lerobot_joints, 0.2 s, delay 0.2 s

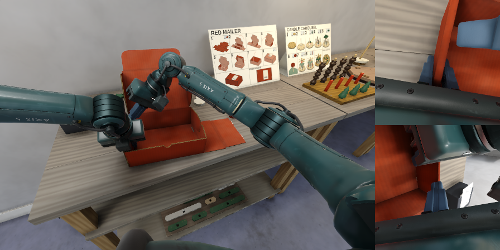R joints 70 17 -55 77 -91 77 -142, 540 37 102, 2 68 -73, -23 72 66, 0. L joints 110 20 -119 105 -105 62 -91, 502 56 30, 44 -1 -90, -2 -100 0, 16. Torso joints 270. Base. Camera 111 -23 408, 74 -21 -64, -28 -96 0
{"right_j1.pos": 69.7, "right_j2.pos": 17.3, "right_j3.pos": -55.0, "right_j4.pos": 77.5, "right_j5.pos": -90.9, "right_j6.pos": 77.4, "right_j7.pos": -141.6, "right_grip.pos": 0, "left_j1.pos": 110.3, "left_j2.pos": 20.3, "left_j3.pos": -118.8, "left_j4.pos": 105.5, "left_j5.pos": -104.7, "left_j6.pos": 61.8, "left_j7.pos": -90.9, "left_grip.pos": 15, "t1.pos": 270.1, "forward.pos": 0.0, "left.pos": 0.0, "turn_left.pos": 0.0}

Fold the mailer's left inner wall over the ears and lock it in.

{"right_j1.pos": 69.6, "right_j2.pos": 17.3, "right_j3.pos": -55.0, "right_j4.pos": 77.5, "right_j5.pos": -91.0, "right_j6.pos": 77.3, "right_j7.pos": -141.7, "right_grip.pos": 0, "left_j1.pos": 110.3, "left_j2.pos": 20.4, "left_j3.pos": -118.9, "left_j4.pos": 105.8, "left_j5.pos": -105.3, "left_j6.pos": 61.7, "left_j7.pos": -90.5, "left_grip.pos": 8, "t1.pos": 270.1, "forward.pos": 0.1, "left.pos": 0.2, "turn_left.pos": 0.0}
